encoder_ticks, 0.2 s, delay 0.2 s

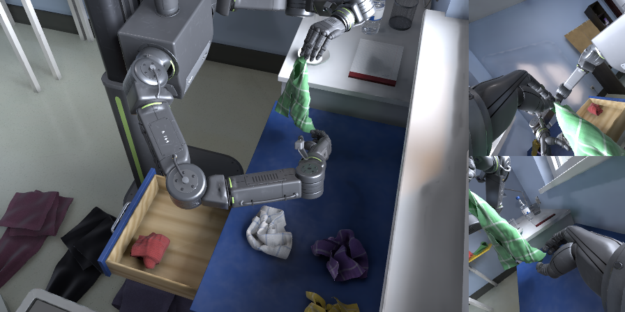R joints 60 50 -63 82 142 -68 -6, 496 -129 271, -63 68 -38, 73 68 0, 25, tips 13 22 104, 17 59 105, 3 61 105, -11 62 102, -24 64 92. L joints 79 25 -55 81 144 -78 -54, 447 -19 460, -36 -57 -74, 31 68 -67, 0, tips 10 -35 105, 18 -42 105, 2 -43 106, -11 -38 102, -24 -39 92. Torso joints 565. Base. Camera 606 -992 1217, -23 60 -77, 95 32 -3
2730,2613,1332,2979,3659,1278,1981,25,13,22,104,17,59,105,3,61,105,-11,62,102,-24,64,92,2950,2332,1428,2970,3691,1157,1433,0,10,-35,105,18,-42,105,2,-43,106,-11,-38,102,-24,-39,92,565,0,0,2048

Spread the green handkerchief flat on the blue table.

2680,2661,1336,3105,3659,1381,2017,32,13,17,105,17,61,106,3,61,106,-11,62,102,-24,64,92,2950,2332,1428,2969,3690,1157,1433,0,15,-59,94,16,-28,100,4,-35,102,-11,-38,102,-23,-40,92,565,0,0,2048
